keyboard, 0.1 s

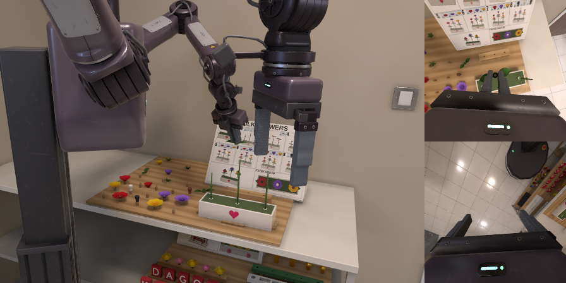R 98 165 459, 0 100 0, -27 0 96, 110. L 91 332 1130, 28 88 39, 80 2 -61, 11. Base. Camera 622, 1 29 96, 100 -3 0

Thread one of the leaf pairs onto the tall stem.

L> d5 r3 s8 e1 x1
